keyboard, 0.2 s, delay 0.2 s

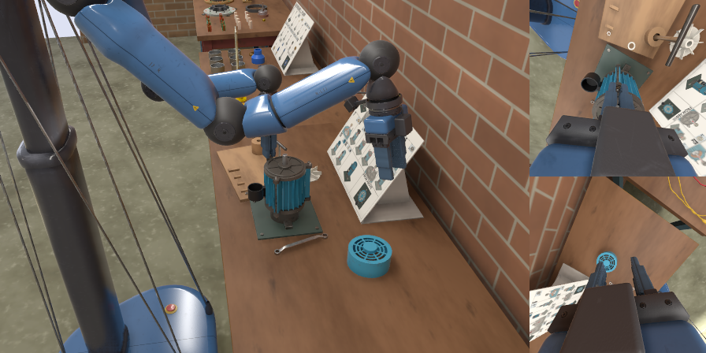R 252 540 848, 20 97 -17, -64 0 -77, 46. L -3 712 1214, 0 100 0, 89 0 45, 8. Base. Camera 906, -1 55 84, 100 2 0

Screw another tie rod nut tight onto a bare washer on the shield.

L> e25 x3
